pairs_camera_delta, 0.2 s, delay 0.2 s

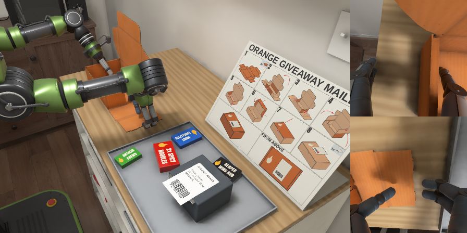R -109 11 962, -5 74 67, 52 59 -62, 48, tips 0 -33 129, 12 32 130, -12 32 131. L -294 -207 1237, 31 56 77, 51 59 -63, 126, tips 0 75 146, 12 -74 147, -12 -74 146. Base. Camera 624, 1 -79 -62

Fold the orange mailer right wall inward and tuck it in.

R: position x=+1 y=-1 z=+3 rotation rx=-0.1 ry=+0.0 rz=+0.0 grip=+1 thumb thumb_x=+0 thumb_y=+0 thumb_z=+0 index index_x=+0 index_y=+0 index_z=+0 middle middle_x=+0 middle_y=+0 middle_z=+0 | L: position x=-3 y=+7 z=+11 rotation rx=+3.2 ry=-2.0 rz=+1.7 grip=-9 thumb thumb_x=+0 thumb_y=-25 thumb_z=+6 index index_x=+0 index_y=+0 index_z=+0 middle middle_x=+0 middle_y=+0 middle_z=+0
